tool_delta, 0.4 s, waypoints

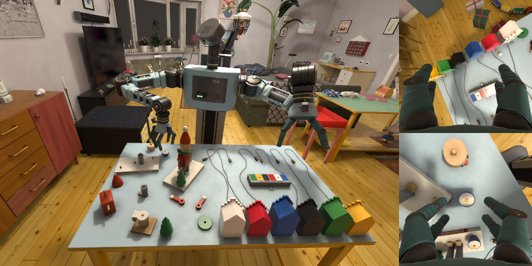R -162 528 799, 0 100 0, 63 0 77, 64, tips 19 -40 131, 19 40 131, -19 40 131, -19 -40 131. L 353 304 495, 2 88 -47, -89 23 39, 112, tips 19 66 131, 19 -66 131, -19 -66 131, -19 66 131. Base. Camera 607, 2 49 87, 100 -5 0

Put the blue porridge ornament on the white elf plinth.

R500502514500500499501t500500500i500500500m500500500r500500500 L500500500 B500500500
